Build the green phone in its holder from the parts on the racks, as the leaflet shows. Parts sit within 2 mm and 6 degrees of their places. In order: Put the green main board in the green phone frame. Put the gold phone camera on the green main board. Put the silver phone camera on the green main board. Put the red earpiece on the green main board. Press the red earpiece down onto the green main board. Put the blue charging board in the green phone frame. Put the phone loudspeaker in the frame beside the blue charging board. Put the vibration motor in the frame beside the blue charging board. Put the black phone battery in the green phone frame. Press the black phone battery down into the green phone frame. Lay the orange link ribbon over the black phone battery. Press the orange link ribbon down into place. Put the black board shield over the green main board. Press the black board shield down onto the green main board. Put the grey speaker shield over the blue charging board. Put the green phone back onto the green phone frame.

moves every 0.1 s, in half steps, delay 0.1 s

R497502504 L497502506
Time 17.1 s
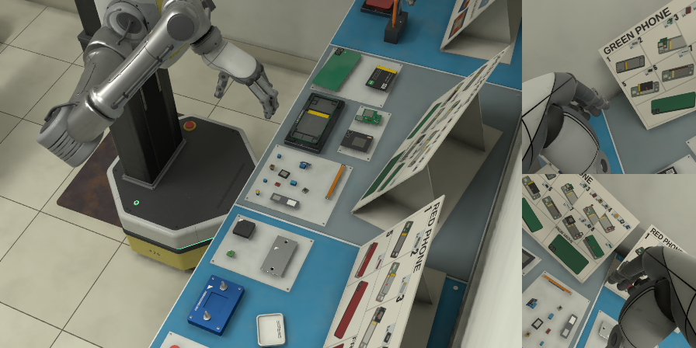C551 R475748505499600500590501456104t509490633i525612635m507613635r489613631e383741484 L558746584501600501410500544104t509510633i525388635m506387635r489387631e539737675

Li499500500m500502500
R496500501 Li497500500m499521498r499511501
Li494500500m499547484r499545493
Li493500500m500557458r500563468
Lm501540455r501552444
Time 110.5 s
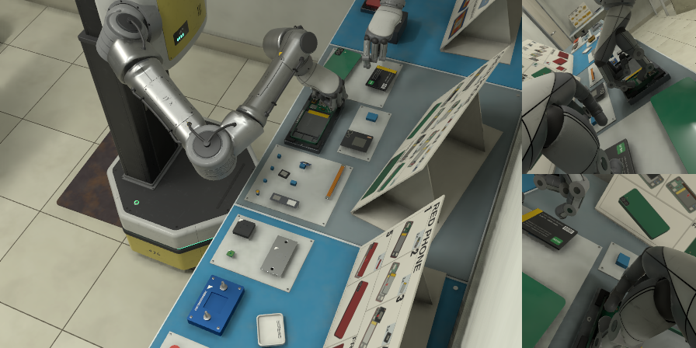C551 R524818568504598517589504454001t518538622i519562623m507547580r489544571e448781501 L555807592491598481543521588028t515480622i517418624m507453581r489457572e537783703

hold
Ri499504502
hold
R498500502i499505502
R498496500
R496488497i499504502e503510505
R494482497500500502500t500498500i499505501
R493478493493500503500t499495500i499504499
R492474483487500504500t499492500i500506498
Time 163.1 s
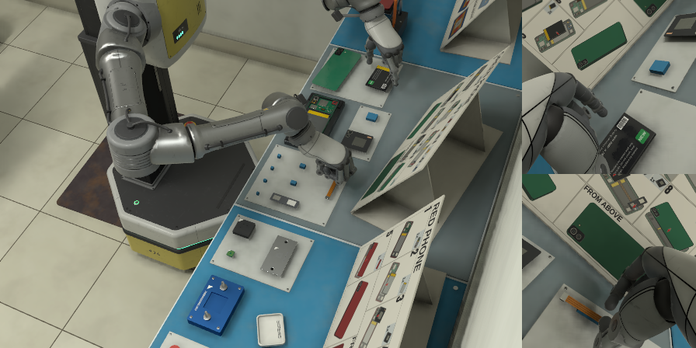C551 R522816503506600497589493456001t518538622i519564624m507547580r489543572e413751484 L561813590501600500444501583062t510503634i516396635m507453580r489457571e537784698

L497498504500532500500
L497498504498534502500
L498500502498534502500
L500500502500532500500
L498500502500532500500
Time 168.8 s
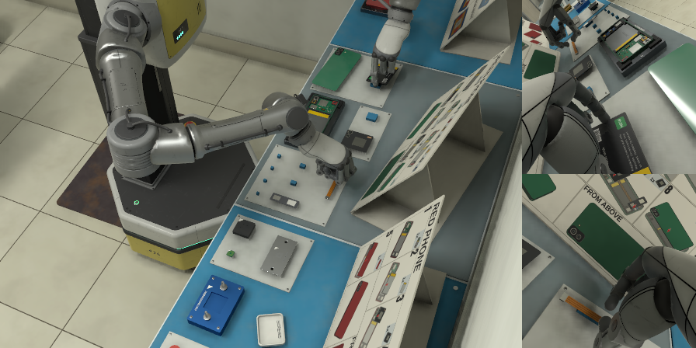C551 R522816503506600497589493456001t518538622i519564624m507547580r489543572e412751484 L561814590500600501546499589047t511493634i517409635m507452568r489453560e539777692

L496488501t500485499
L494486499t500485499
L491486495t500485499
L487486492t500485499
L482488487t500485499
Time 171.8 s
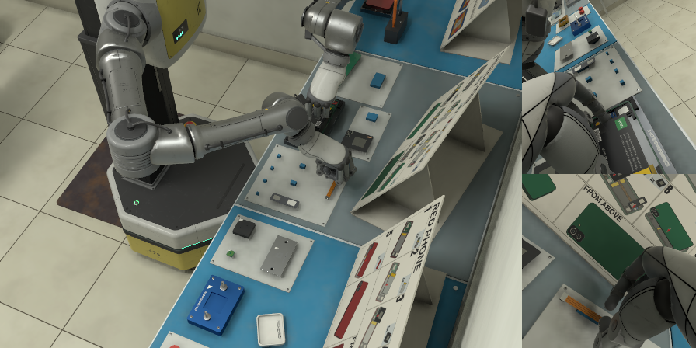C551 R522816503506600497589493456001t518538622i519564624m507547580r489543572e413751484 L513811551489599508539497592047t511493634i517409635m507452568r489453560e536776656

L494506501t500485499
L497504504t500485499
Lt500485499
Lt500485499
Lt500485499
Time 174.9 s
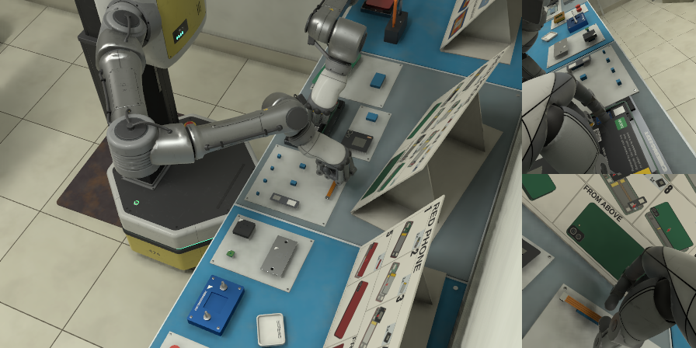C551 R522816503506600497589493456001t518538622i519564624m507547580r489543572e413751484 L512814550483598512540496592047t511493634i517409635m507452568r489453560e535778654

L498502502t500485499
Lt500485499
Lt500485499
Lt500485499
Lt500485499
Lt500485500
Lt500485500
L497502504502500500500t500485500
Lt500485499
Lt500485499
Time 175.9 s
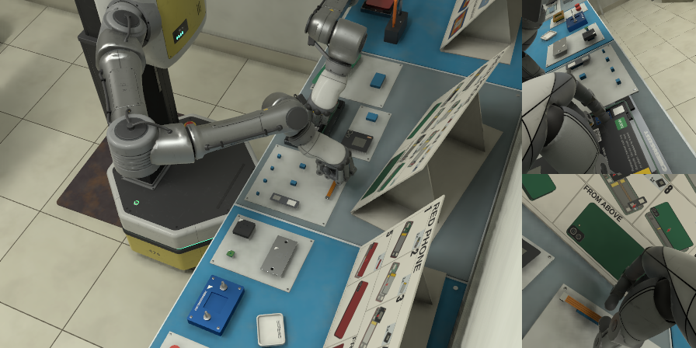C551 R522816503506600497589493456001t518538622i519564624m507547580r489543572e413751484 L512814550483598512540495592047t511493634i517409635m507452568r489453560e535778654

L498500502500500498500t500485499
Lt500485499
Lt500485499
Lt500485499
Lt500485499
L497502504t500493500i500506500
Lt500500501i500501500
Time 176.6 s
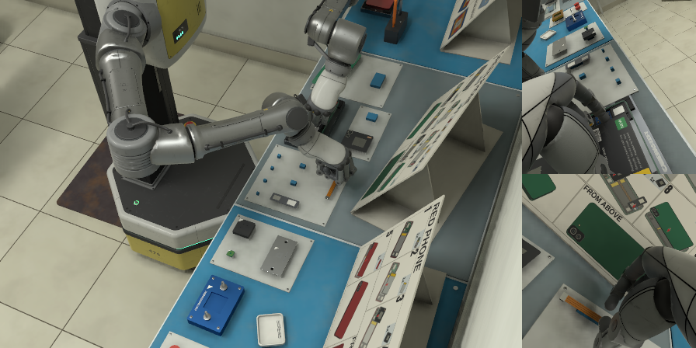C551 R522816503506600497589493456001t518538622i519564624m507547580r489543572e413751484 L512814550483598513540495592047t511493634i517409635m507452568r489453560e535777653

Lt500501500i500499501
hold
Lt500501500i500499501
Lt500502500i500498500
Lt499503500i500496500
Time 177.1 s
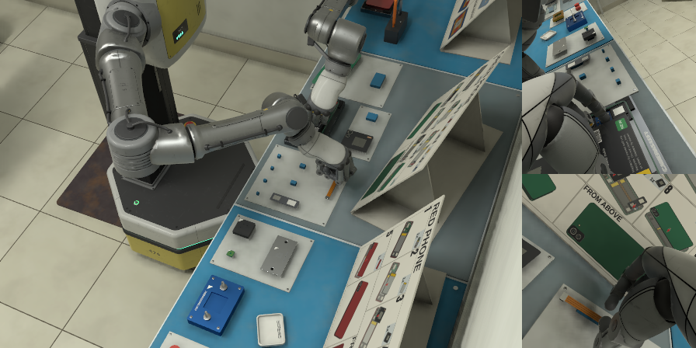C551 R522816503506600497589493456001t518538622i519564624m507547580r489543572e413751484 L512814550483598512540495592049t511494634i517408636m507452568r489453560e535777654

Lt500501500
Li500496500
hold
Li500497500
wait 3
L497498504
L499492504
L501488508500500498500i500499500m500501503r500501502
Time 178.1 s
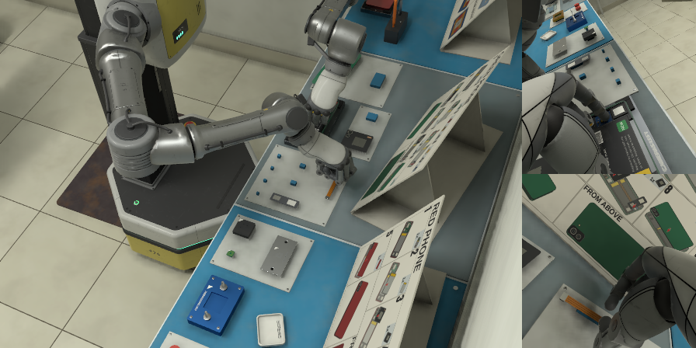C551 R522816503506600497589493456001t518538622i519564624m507547580r489543572e413751484 L512814550483598512540495592053t511496634i517403636m507452568r489453560e535777654

L504488517499500494500t500501500m500501506r500502506
L508490529499500490500m500500506r500503507
L511494538498502488500m500500507r500502507
L513498540498502486500i499499500m500500506r500501505
L513502538498502486500m500501505
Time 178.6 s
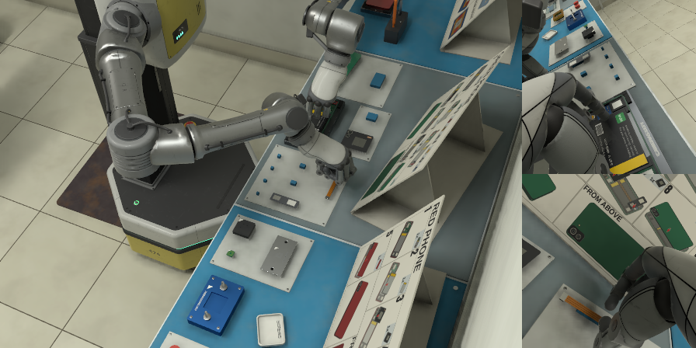C551 R522816503506600497589493456001t518538622i519564624m507547580r489543572e413751484 L515811555490599511540494592054t511497634i517402636m507452575r489456568e537775659

L510506532499502490500
L505508521499502494500r500500501
L502510512
L499510506500500498500
L498508502
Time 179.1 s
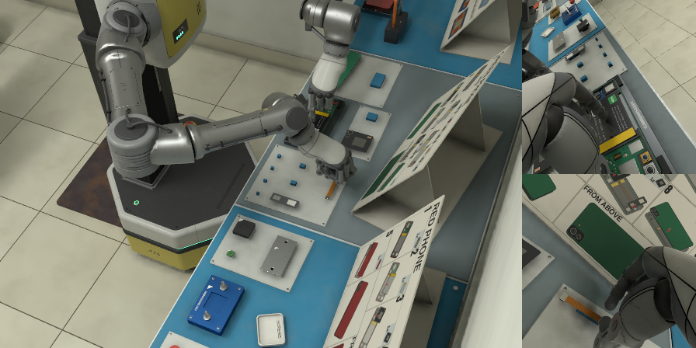C551 R522816503506600497589493456001t518538622i519564624m507547580r489543572e413751484 L518813561498600510540492591054t511497634i516401636m507453580r489457571e538776666

L498506502
L498508502
Li501499499
hold
hold
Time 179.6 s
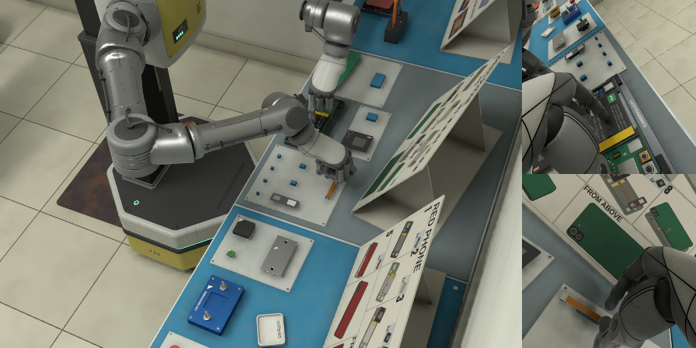C551 R522816503506600497589493456001t518538622i519564624m507547580r489543572e413751484 L518813561498600509540492591053t511497634i516401636m507453580r489457571e538776666

hold
L497502504
L497496504
L499488504
L501482504i499504501
L507476505t500497500i499508498
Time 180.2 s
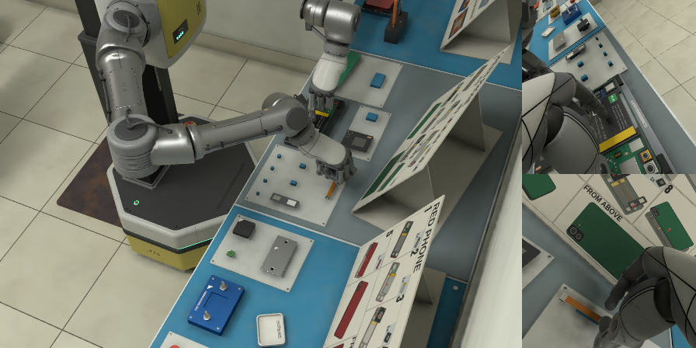C551 R522816503506600497589493456001t518538622i519564624m507547580r489543572e413751484 L518812562499600510540492591054t511497634i517401635m507453580r489457571e538775666

L517474506498502500500t502493497i500507498
L533478513496502499500t502491494i500505496
L548484519494502499500t501495498i500503498
L556490520494502499500t500496502i501508496m500500499r500500499
L558494520496502499500t500500499i500501498m500500501r500500501
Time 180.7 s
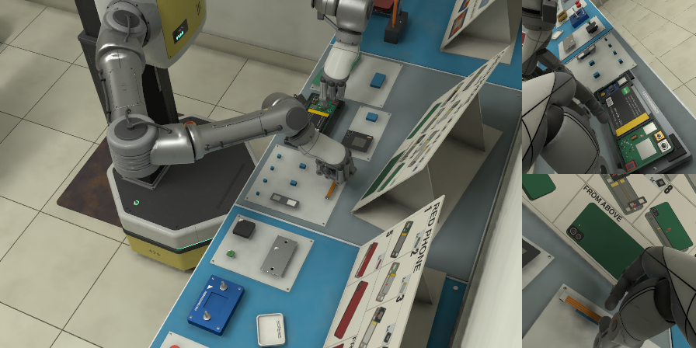C551 R522816503506600497589493456001t518538622i519564624m507547580r489543572e413751484 L527806564499600507542494591040t513488631i516411631m507453580r489457571e539772669

L558498520496502499500t500497498i500500501m499500500r499500500
L558500520494502499500t500493497i500503501m500500498r500500498
L558502520494500499500t500501498i500499499m500499500r501500500
L556506520494500499500t499500500i500501499r501500500
L544506514t499497500i500504499m500500498r500500498
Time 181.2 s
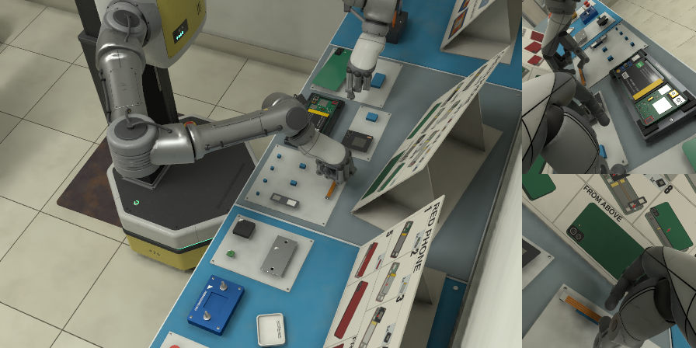C551 R522816503506600497589493456001t518538622i519564624m507547580r489543572e413751484 L544806569499600502543499590035t513484629i517414630m507453579r490457571e540772675

L533504511498502498500t500502499i500498500m500500501r499500501
L525504510
L521506511r500500502
L515506508
L509506505
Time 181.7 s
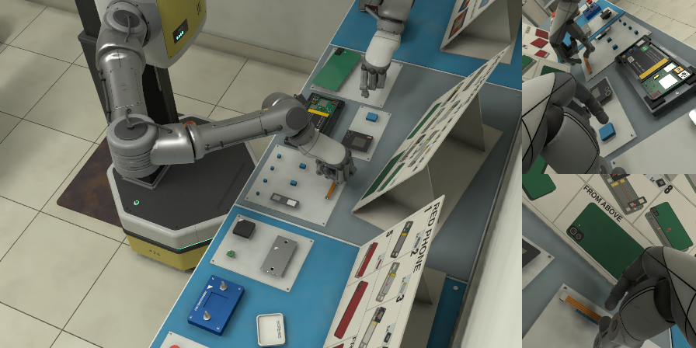C551 R522816503506600497589493456001t518538622i519564624m507547580r489543572e412751484 L552808571500600500544500590039t513487628i516412630m507453580r489457572e540773676

L503506505
L501504504e499502476
L499502504
hold
hold
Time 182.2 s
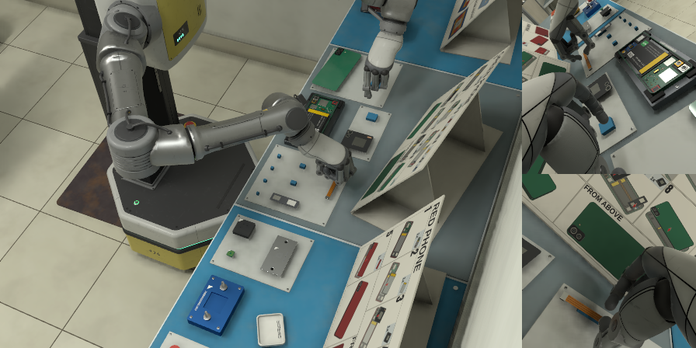C551 R522816503506600497589493456001t518538622i519564624m507547580r489543572e412752484 L554809571500600501544499590039t513487628i516412630m507453580r489457572e540773677

hold
R497504504
R500508502
R500512502
R498512502
R498510502
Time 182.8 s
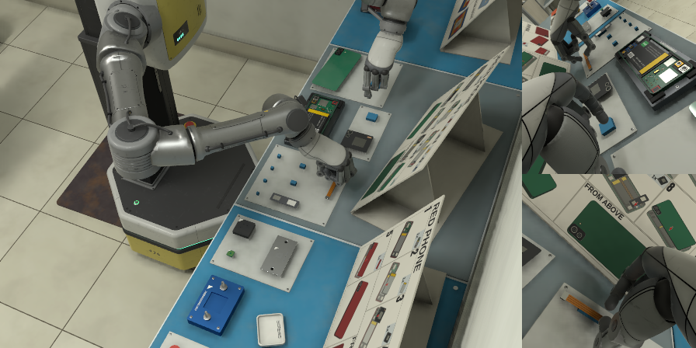C551 R522818503506600497589493456001t518538622i519564624m507547580r489543572e413753484 L554809571500600500544499590039t513487628i516412630m507453580r489457572e540773677

R497506504
R497504504
R497504504
hold
hold
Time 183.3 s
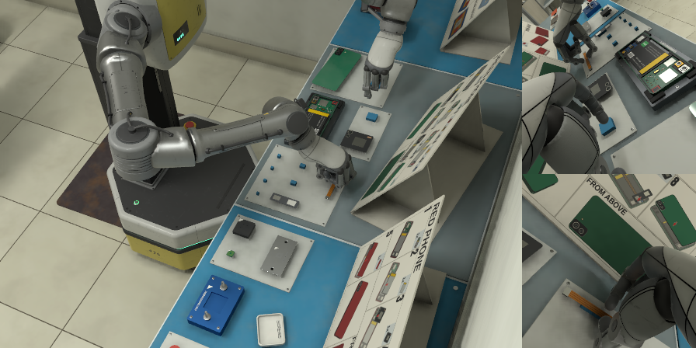C551 R522820503506600497589493456001t518538622i519564624m507547580r489543572e413754484 L554809571500600500544499590039t513487628i516412630m507453580r489457572e540773677

hold
Rt501503500i500497500
R500498502t501504500i500495500 L498500502
Rt501504500i500495500
R499500504t501504500i501495500
Rt501504501i501495500
